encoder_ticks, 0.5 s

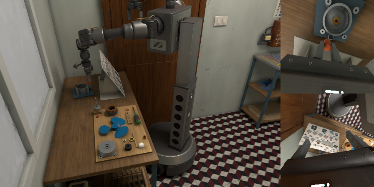R joints 145 -2 -92 109 -61 50 137, 311 44 534, -1 0 -100, -97 24 1, 110. L joints 85 44 -110 84 -67 -2 4, 539 384 118, 0 0 -100, 80 -60 0, 20. Torso joints 850. Base. Camera -556 1379 842, 45 -73 -52, -85 -52 -2
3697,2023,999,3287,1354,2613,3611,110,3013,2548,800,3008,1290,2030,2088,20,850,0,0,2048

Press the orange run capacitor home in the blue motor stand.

3696,2024,998,3288,1354,2612,3611,110,2964,2502,796,2929,1333,2029,2056,12,850,0,0,2048
